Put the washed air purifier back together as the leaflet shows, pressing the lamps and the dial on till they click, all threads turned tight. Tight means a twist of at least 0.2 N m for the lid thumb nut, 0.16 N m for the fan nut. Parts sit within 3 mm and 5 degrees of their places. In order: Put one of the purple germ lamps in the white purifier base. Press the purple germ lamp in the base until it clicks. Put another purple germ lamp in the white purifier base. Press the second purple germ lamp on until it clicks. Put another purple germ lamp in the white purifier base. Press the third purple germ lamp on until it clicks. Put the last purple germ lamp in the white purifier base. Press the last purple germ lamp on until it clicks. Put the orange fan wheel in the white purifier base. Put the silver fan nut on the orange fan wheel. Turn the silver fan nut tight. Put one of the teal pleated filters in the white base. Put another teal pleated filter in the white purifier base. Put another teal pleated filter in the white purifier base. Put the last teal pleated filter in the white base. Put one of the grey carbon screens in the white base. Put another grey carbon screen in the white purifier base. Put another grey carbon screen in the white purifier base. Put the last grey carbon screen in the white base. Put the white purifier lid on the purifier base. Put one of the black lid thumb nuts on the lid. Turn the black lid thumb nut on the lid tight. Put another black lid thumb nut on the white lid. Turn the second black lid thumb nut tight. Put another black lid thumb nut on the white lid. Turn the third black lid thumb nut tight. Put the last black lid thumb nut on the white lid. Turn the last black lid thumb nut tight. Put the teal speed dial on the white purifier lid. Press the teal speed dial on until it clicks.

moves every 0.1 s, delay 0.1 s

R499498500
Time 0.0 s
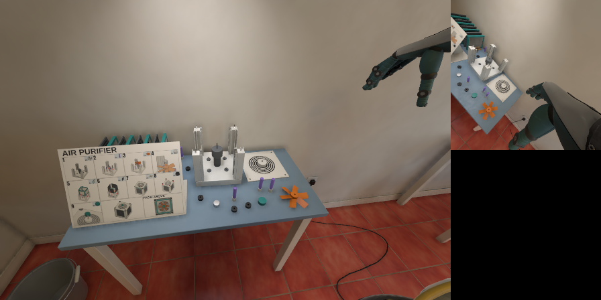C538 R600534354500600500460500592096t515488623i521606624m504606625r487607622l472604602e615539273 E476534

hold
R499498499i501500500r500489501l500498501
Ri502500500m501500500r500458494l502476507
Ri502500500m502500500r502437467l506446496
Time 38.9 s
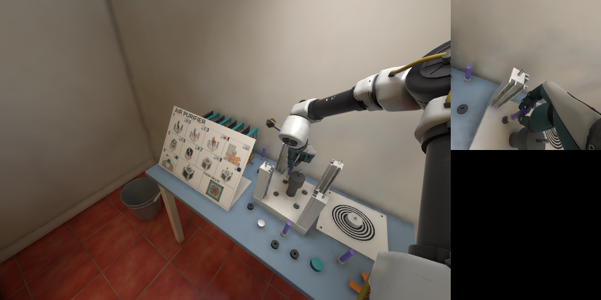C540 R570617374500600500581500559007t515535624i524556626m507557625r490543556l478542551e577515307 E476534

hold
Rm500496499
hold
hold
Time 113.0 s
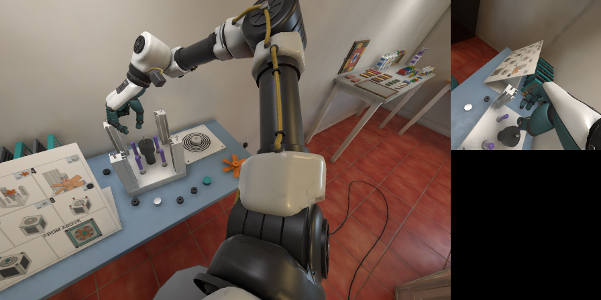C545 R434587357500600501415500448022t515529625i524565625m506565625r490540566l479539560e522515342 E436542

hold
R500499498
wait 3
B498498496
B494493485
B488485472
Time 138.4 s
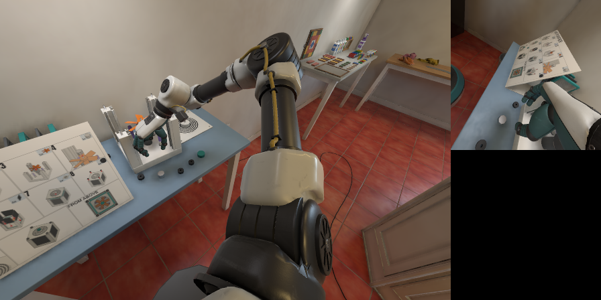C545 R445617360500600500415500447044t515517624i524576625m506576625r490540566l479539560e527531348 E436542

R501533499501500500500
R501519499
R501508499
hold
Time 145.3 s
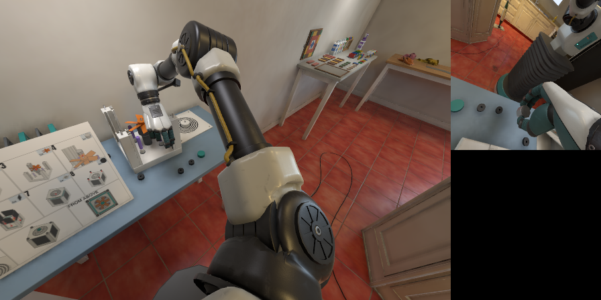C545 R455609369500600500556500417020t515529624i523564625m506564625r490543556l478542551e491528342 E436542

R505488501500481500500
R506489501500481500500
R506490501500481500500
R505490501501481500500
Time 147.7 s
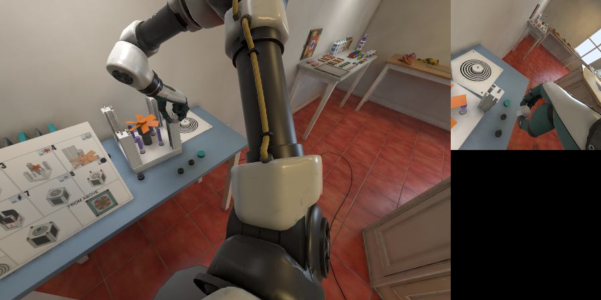C545 R462589377500600500572500569020t514529624i523564625m506564625r490543556l478542551e506502332 E436542

R499493503501481500500
R499493503500481500500
R500494502500481500500t502512497m500493497
R500495501500481500500
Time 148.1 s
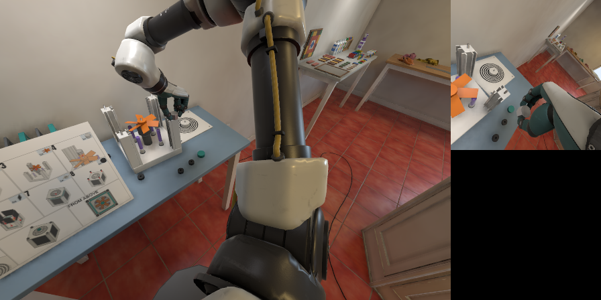C545 R461587379500600500550500587020t515529624i523564625m506564625r490543556l478542551e513501332 E436542

R499495501500481500500
R499495501500481500500
R500496501500482501500
R500497501500482501500
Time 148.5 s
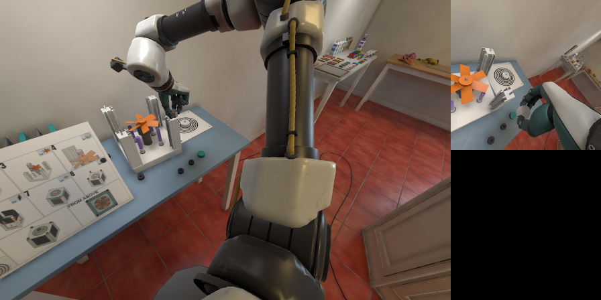C545 R461586380500600500523500597020t515528624i523564625m506563625r490543556l478542551e523502334 E436542

R500497500501482500500
R500497499501483500500
R500498499500488500500
R500499499500493500500
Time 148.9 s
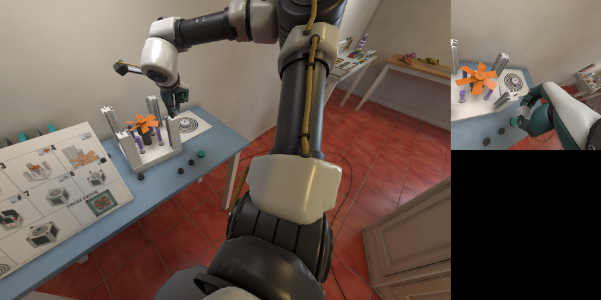C545 R461586381500600500497500600020t515528624i523564625m506563625r490543556l478542551e533509337 E436542

R500498498500497500500
hold
R500498499
hold
hold
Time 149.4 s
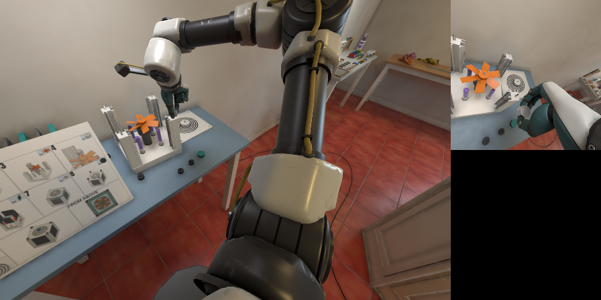C545 R461586381500600500493500600020t515528624i523564625m506563625r490543556l478542551e536511338 E436542

hold
Rt500512497
hold
R500498499
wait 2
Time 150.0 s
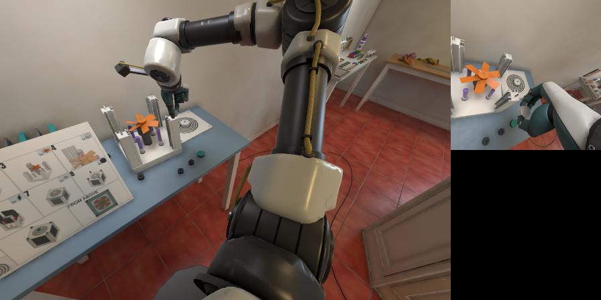C545 R461586381500600500493500600020t515528624i523563625m506563625r490543556l478542551e536511338 E436542

hold
B500499501
B498495505
B497489512
B495483518
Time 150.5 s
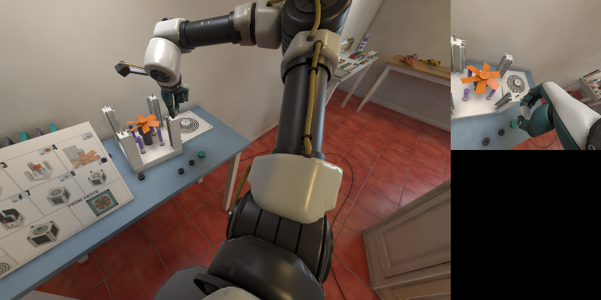C545 R461586381500600500493500600020t515528624i523563625m506563625r490543556l478542551e537511338 E436542

B494478523
B493473528
B492469533
B490466537
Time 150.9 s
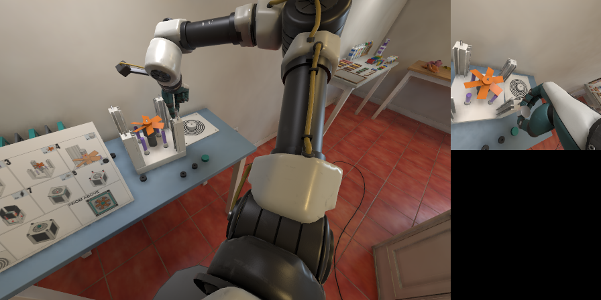C545 R461586381500600500493500600020t515528624i523563625m506563625r490543556l478542551e537512337 E436542

B490463540
B490460542
B489458544
B488457546
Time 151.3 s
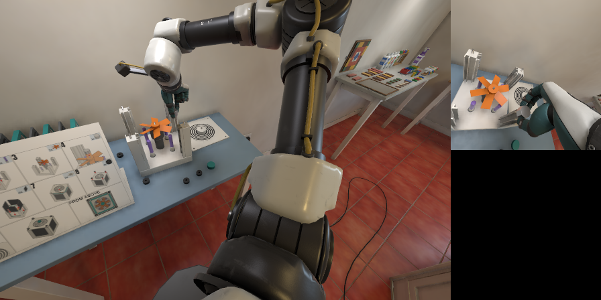C545 R461586381500600500493500600020t515528624i523563625m506563625r490543556l478542551e536511336 E436542

B489458545
B489458545
B490459543
B490461541
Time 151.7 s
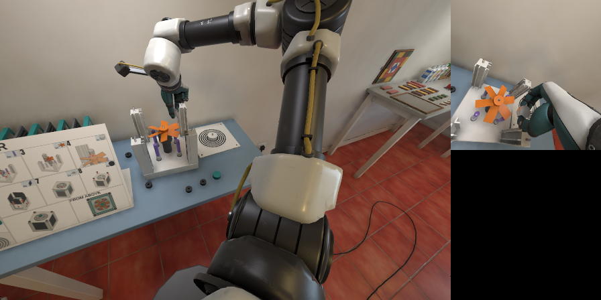C545 R461586381500600500493500600020t515528624i523563625m506563625r490543556l478542551e536511335 E436542

B490464538
B491468534
B493472530
B494477525
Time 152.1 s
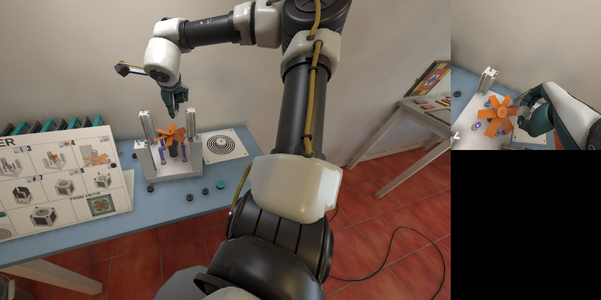C545 R460586380500600500493500600020t515528624i523563625m506563625r490543556l478542551e535511336 E436542

B495482519
B496487514
B498493508
R500498498
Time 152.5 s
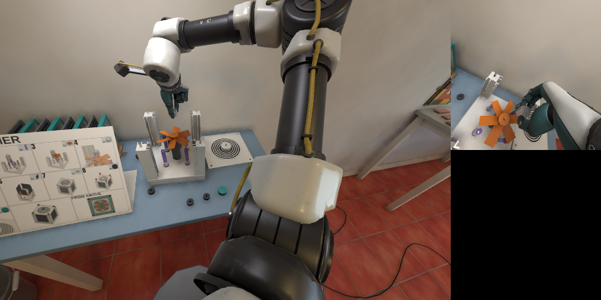C545 R460586380500600500493500600020t515528624i523563625m506563625r490543556l478542551e535511336 E436542

hold
hold
hold
hold
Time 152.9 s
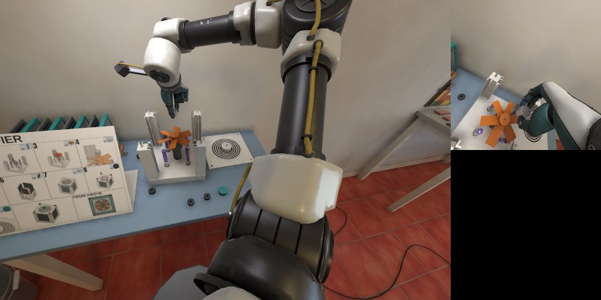C545 R461586381500600500493500600020t515528624i523563625m506563625r490543556l478542551e536511338 E436542

R500505499
R498513497
R497524496
R496530496500499500500
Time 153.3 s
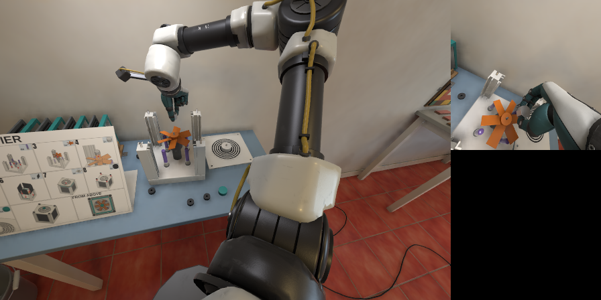C545 R460590380500600500493500600020t515528624i523563625m506563625r490543556l478542551e535511338 E436542

R497526498
R499517498
R501507498
hold
